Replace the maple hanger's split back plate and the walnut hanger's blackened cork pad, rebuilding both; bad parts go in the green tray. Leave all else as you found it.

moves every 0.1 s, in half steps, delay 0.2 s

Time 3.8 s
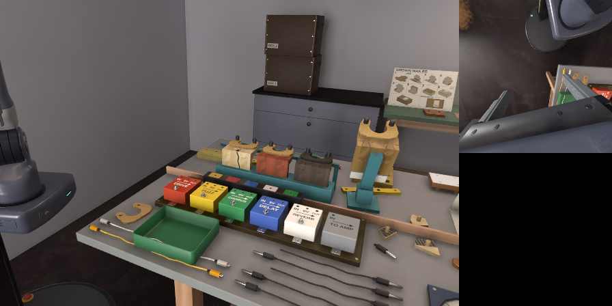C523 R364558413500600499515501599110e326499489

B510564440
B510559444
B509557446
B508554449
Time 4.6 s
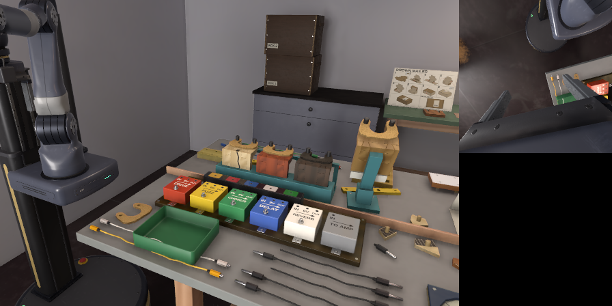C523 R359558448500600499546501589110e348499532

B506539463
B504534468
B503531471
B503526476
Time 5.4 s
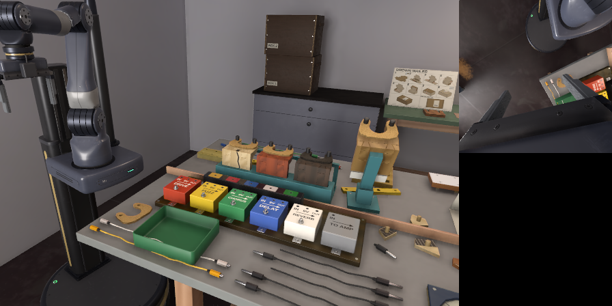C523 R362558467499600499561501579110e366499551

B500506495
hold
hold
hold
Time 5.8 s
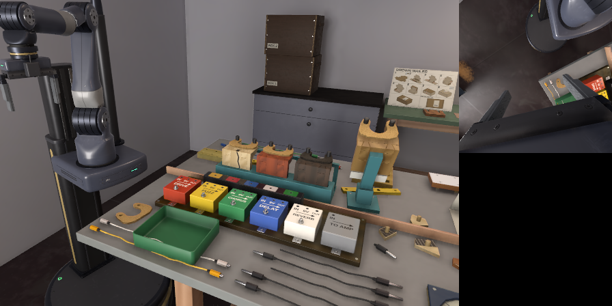C523 R362558469499600499563501578110e368499553

hold
hold
R512504504500502500460
R527508512500506500460
R552514523500512500460
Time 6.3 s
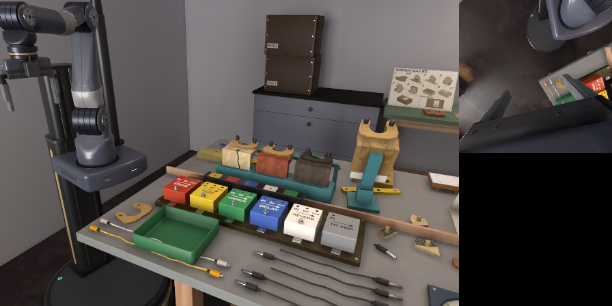C523 R363559469499600500563501577106e368499554

R574520532500516500460
R587524538500518500460
R594524540500520500465
R598526541502520499500
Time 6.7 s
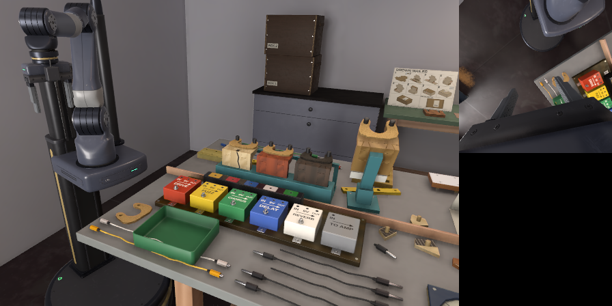C523 R375562474499600499570501571075e366500558

R594526540501520497500
R596526541499520498500
R597526543500520500500
R596528541502520499500
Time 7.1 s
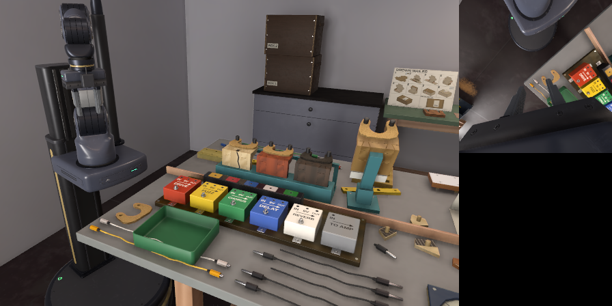C523 R399568485499600499581501558044e359500559

R598526539501522497500
R598526539501522497500
R598526539501520497500
R598526541501520497500
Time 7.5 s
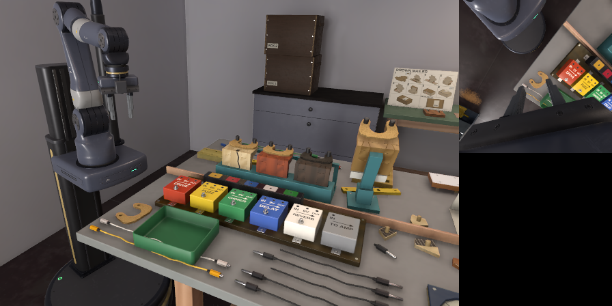C523 R420574494499600500590501544044e360499550

R598526541500520500500
R598526539500520500500
R598528541501522497500
R598526541501522497500
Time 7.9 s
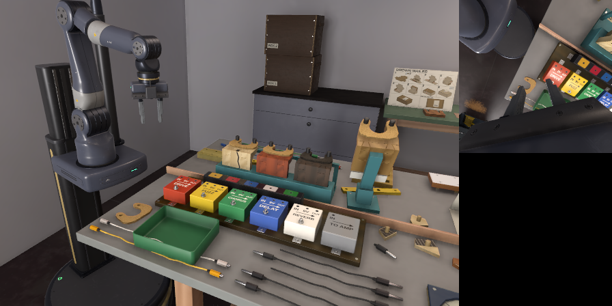C523 R442580503498600499595502531044e371499542

R598526539499520498500
R598526539499520498500
R600526540501520497500
R598526539502520499500
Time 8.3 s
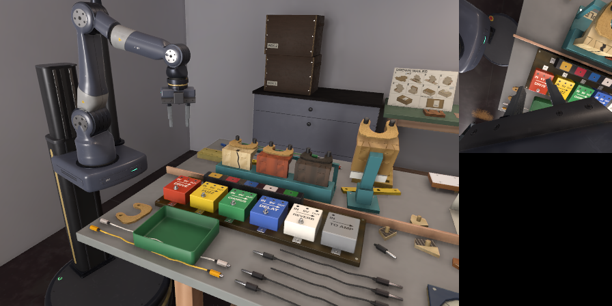C523 R463586512499600499599501515044e387501537

R595526538502522499500
R598526539499522498500
R598526539499520498500
R598526541501520497500
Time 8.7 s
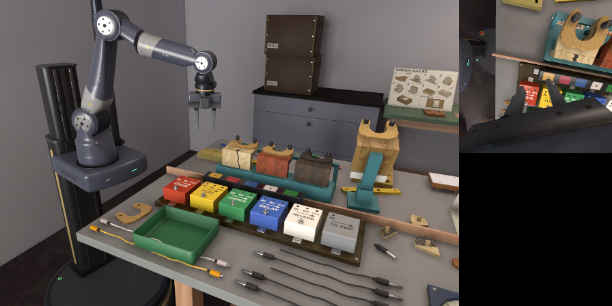C523 R484592521499600500600501499044e405507536

R598526539501520497500
R598526539500520500500
R592526536500520500500
R581522534499518498500
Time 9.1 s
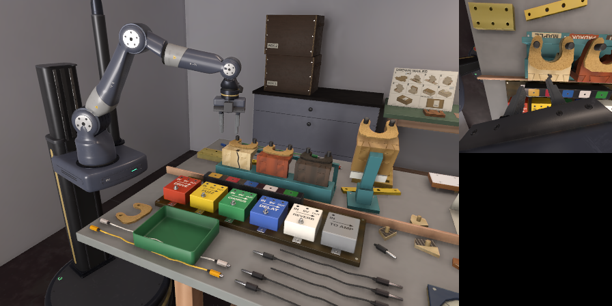C523 R506598530499600500599501484044e424519538

R566518528501514497500
R544510517501510497500
R525506511
R510500505499502498500
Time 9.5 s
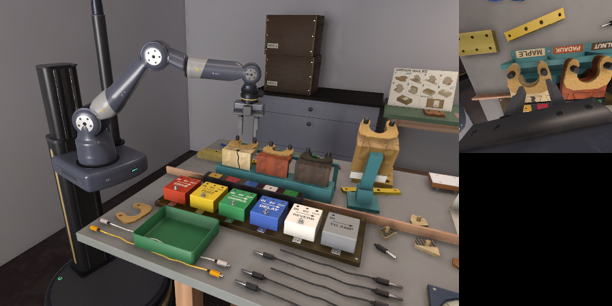C523 R521602536499600500596501473044e437531540

hold
hold
hold
hold
hold
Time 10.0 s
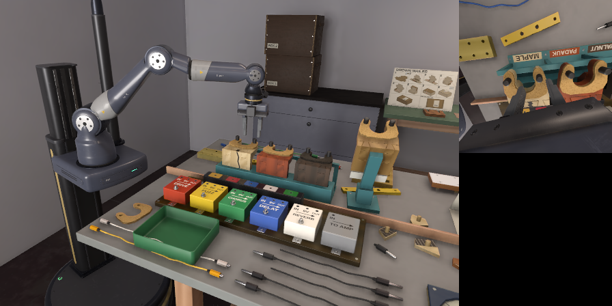C523 R523602537500600500596500472044e438533540

R496496499
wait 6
R504504499
R510512499
R513526500
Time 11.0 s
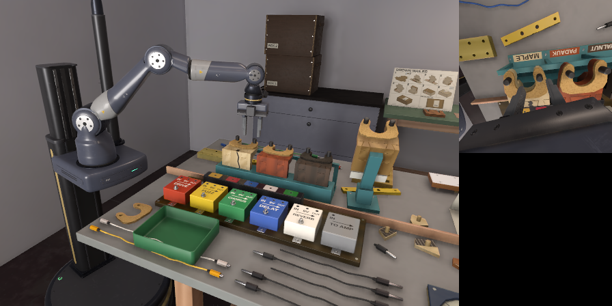C523 R523602537500600500596500472044e439533540

R511538501
R504542501
R499542498
R497530499500500500500
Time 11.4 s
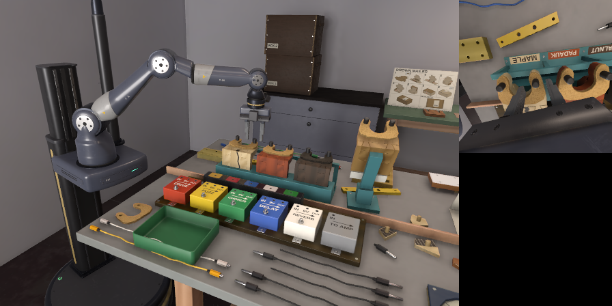C523 R526609537500600500596500472044e442537540

R497518499
R496508501
hold
hold
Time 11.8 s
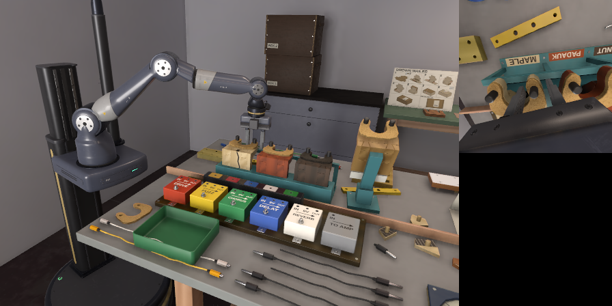C523 R526615536500600500596500472044e443539540

R497498499500500500473
hold
hold
hold
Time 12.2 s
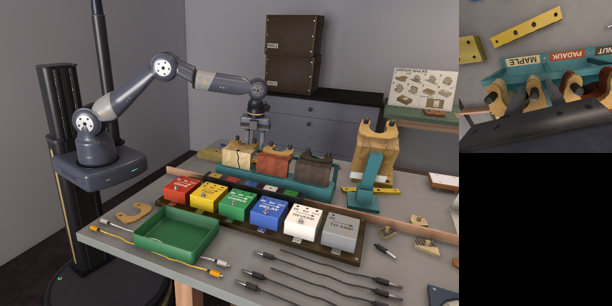C523 R526615537500600500596500472037e443539540

hold
hold
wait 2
R498496501496500501500
R498492501492500503500
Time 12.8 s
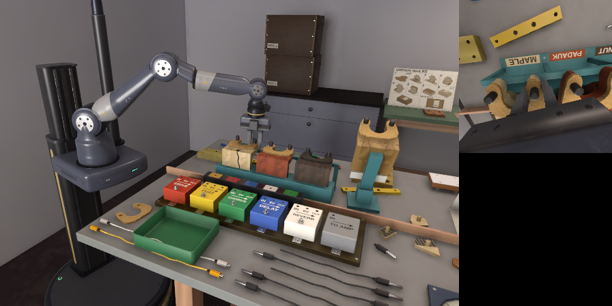C523 R526616536500600500596500472028e443539540

R498486501
R497480499
R497472499
R498468501
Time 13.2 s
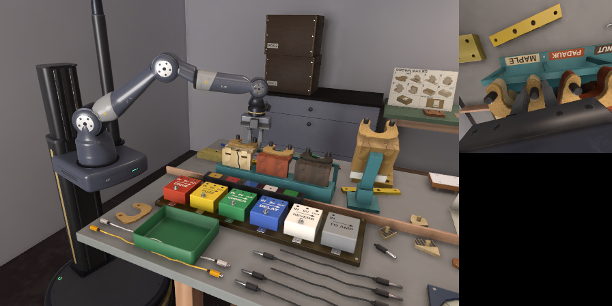C523 R526614537499600497596501472028e443539541

R496468501
R496476501
R496486499
hold
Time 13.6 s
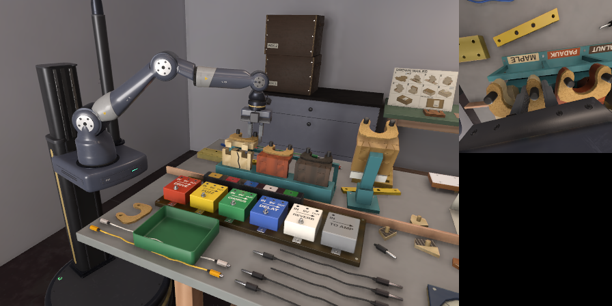C523 R526608537499600497596500472028e442538541

R497498499
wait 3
R485496505
R467494513
R441490526
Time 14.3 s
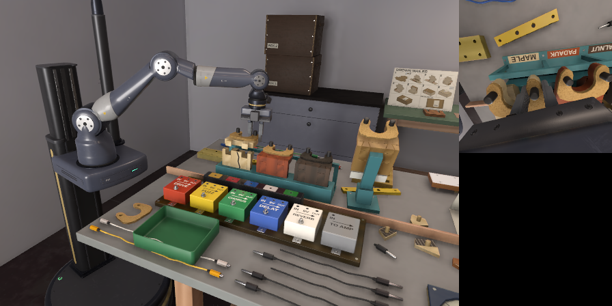C523 R526608537499600497596501472028e441537541

R419490536503500501500
R407488542
R401490544502500499500
R410500539
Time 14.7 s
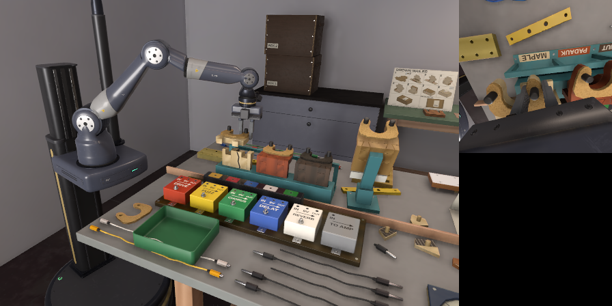C523 R512606543499600498596501472028e429522544

R422516532
R441544526
R454568520503500501500
R455584517
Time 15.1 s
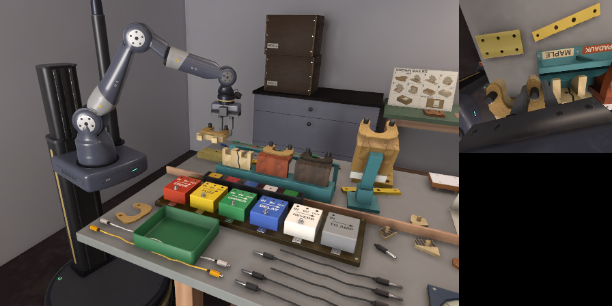C523 R494609551500600498596500472028e418514547

R451590518
R454588520
R458580518
R468568513
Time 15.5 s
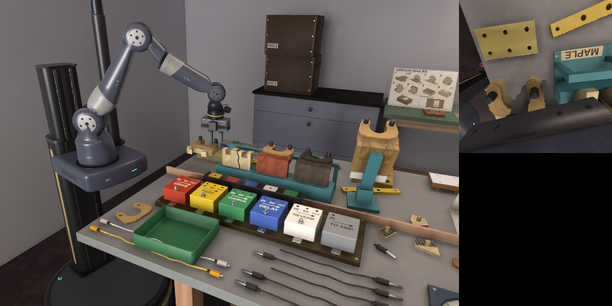C523 R485628556499600499596500472028e420516550

R481550506502500499500
R491534503
R496518499
R497508499
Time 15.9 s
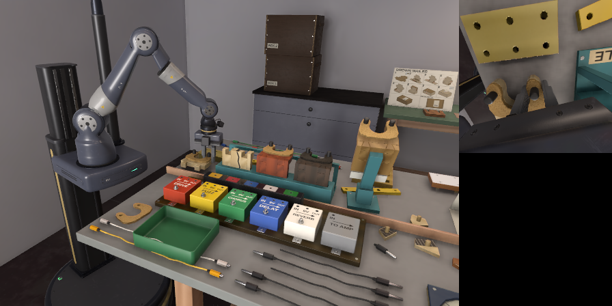C523 R480641558500600500596500472028e424519551

R497502499
hold
hold
R497498499500500500510
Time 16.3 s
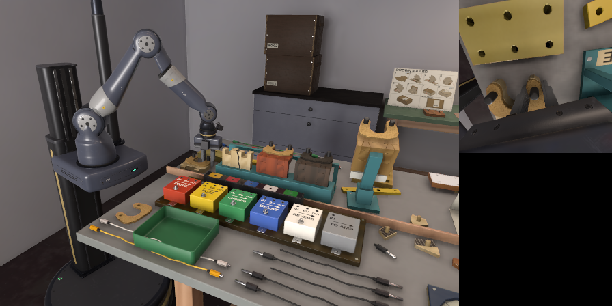C523 R479644558500600500596500472028e425520551

hold
hold
hold
hold
hold
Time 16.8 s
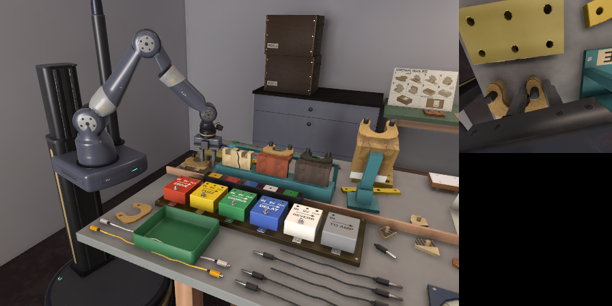C523 R479644558500600500596500472038e425520551

hold
hold
R500500500
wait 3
R497486499
R497468499
R499444498
R503426495
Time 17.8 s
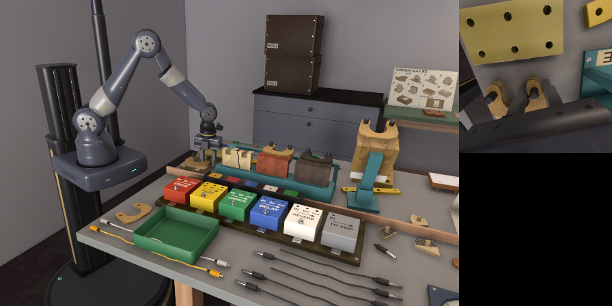C523 R479643558499600500596501472038e425519551

R517422482500504500500
R535428465500508500496
R549428452500510500500
R555430445500510500500
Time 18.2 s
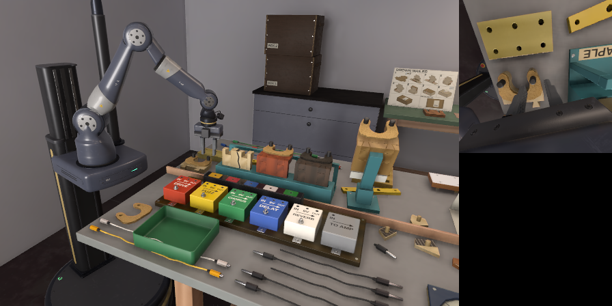C523 R482627556500600500596500471038e417513548

R558434440500512500500
R557442438500512500500
R553460444500510500500
R549474450499510498500
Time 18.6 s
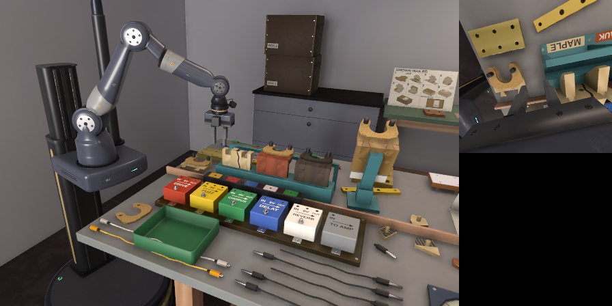C523 R495612543500600500593500462034e420515543

R533490466499508498500
R518498479
R508500491
hold
